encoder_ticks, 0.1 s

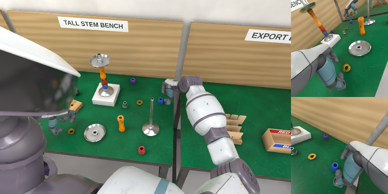R joints 67 26 -48 80 60 -57 8, 813 -24 47, -15 26 -95, 86 51 1, 28, tips 24 25 134, 25 91 135, 9 54 93. L joints 123 95 -145 130 23 -26 60, 429 377 33, 0 -11 -99, -97 25 -3, 28, tips 24 -25 133, 25 -92 135, 8 -54 93. Torso joints 483. Base. Camera 56 -215 865, 64 26 -73, 39 -92 1
2806,2342,1498,2954,2728,1398,2138,28,24,25,134,25,91,135,9,54,93,3448,3127,401,3530,2307,1753,2725,28,24,-25,133,25,-92,135,8,-54,93,483,0,0,2048

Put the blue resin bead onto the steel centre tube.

2790,2332,1533,2907,2835,1405,2082,28,25,24,133,25,92,135,9,54,93,3447,3127,401,3530,2307,1753,2725,27,24,-25,133,25,-92,135,8,-54,93,483,0,0,2048
